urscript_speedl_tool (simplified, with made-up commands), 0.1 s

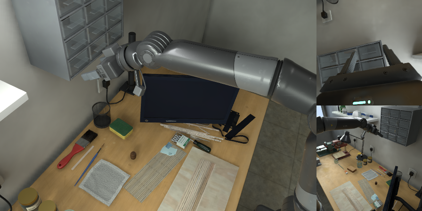R -138 495 627, -73 58 36, -44 1 -90, 78. Camera 1000, 6 71 70, 100 -9 0

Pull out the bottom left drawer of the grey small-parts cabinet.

speedl(in_tool([0.000, 0.000, 0.000, 0.00, 0.00, 0.00]), a=5)
rq_move(81)
